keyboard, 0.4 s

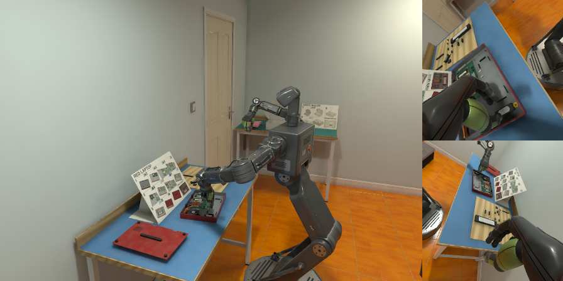R 285 561 2150, 0 100 0, -68 0 -73, 14, tips 15 32 124, 24 62 126, 7 62 125, -10 40 66, -21 39 60. L -13 804 1426, -4 98 -18, -20 -18 -96, 22, tips 15 -28 124, 23 -65 125, 6 -66 125, -10 -40 66, -21 -39 60. Base. Camera 877, 0 29 96, 100 0 0

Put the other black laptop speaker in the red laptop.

L> a14 r23 w55 i1 q5 z8 thumb -1 4 0 index 0 -4 0 middle 0 -5 0
